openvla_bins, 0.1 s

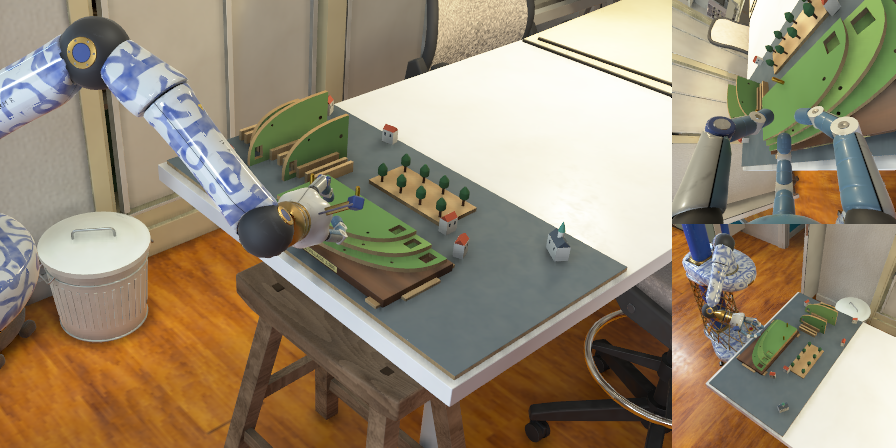R -18 -21 1416, 30 -12 95, -21 96 18, 28, tips 0 -22 146, 20 11 147, -18 11 146. Base. Camera 864, 4 -83 -55

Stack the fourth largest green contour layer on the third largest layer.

129 120 133 129 131 143 50 128 128 128 128 128 128 128 128 128 128 128 128
